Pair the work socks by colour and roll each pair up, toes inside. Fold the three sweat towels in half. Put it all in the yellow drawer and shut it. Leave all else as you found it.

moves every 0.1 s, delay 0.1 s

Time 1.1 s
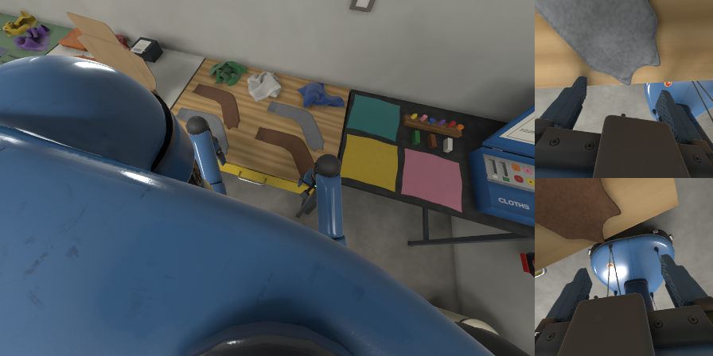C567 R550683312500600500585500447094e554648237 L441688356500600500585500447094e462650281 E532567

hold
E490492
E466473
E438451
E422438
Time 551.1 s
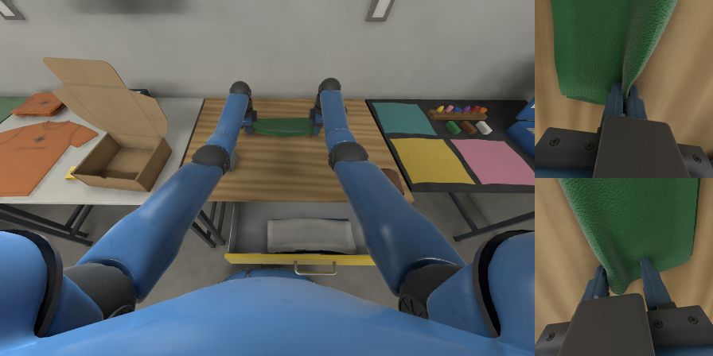C556 R561648420500599517501483599051e559596330 L483649419506598520499521402009e464596329 E500556

R500498493498500500500
R500495494498500500500
R500494494
R500493495
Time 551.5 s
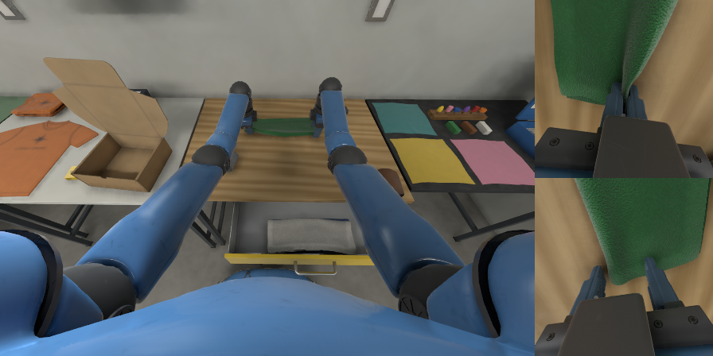C556 R561647417500599515501485599054e559597329 L483649419506598520499520402009e464596329 E500556

R500494496
R500496497
hold
hold
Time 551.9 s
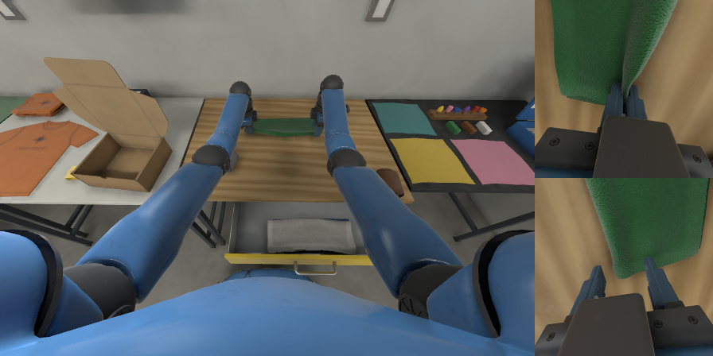C556 R561644415500599514501486599054e559600328 L483649419506598520499520402009e464596329 E500556

hold
R498501502500500500496
R496502503500500500488
R495503503
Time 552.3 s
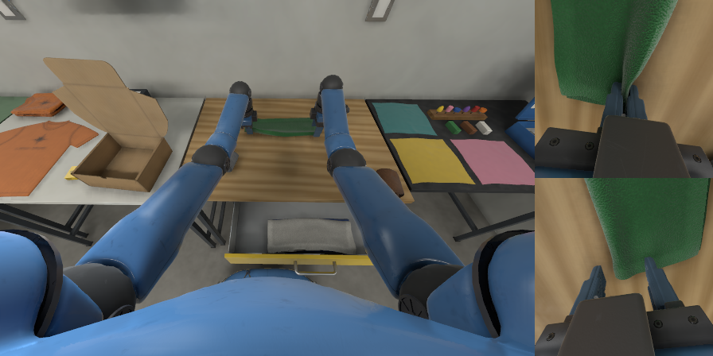C556 R560645416500599514501486599054e558599328 L483649419506598520499521402009e464596329 E500556

R495505503500500500485
R496506501
R497506501
R498508500
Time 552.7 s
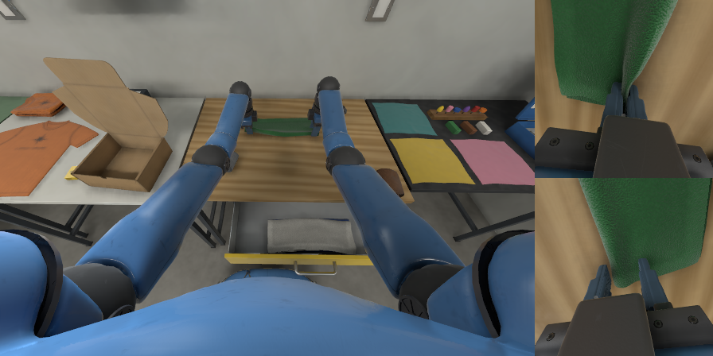C556 R559647416500599514501486599039e558598329 L483649419506598520499520402009e464596329 E500556

R499508500
R499507500
R500504500500500500497
R500503500500500500496
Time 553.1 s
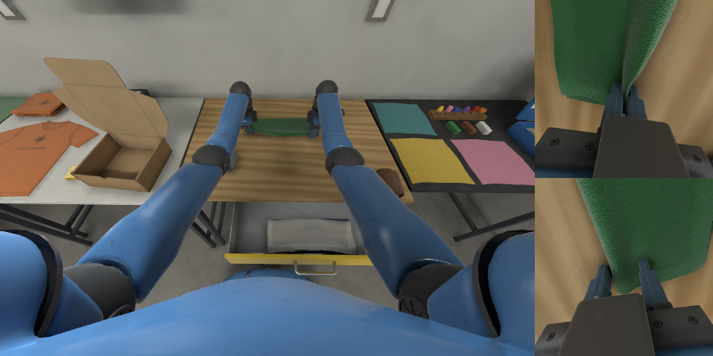C556 R558649417500599514501486599039e557598329 L483649419506598520499521402009e464596329 E500556

R500503501500500500504
R500503501501500500500
R500503501501500500506
R500503502501500500500
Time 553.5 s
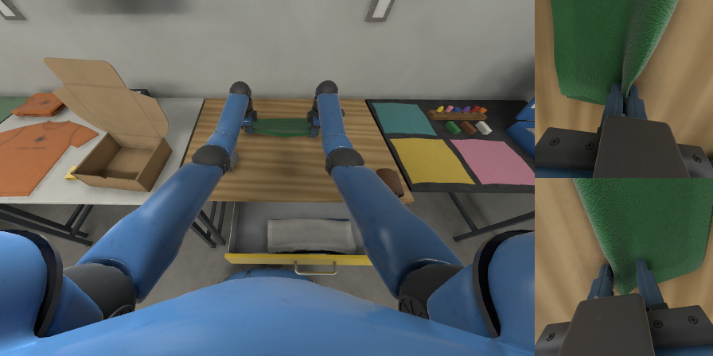C556 R558649417500599516501484599031e557599329 L483649419506598521499521402009e464596329 E500556

R500503503502500500504
R500503503503500500500
R500503502503500500507
R500503502503500500500
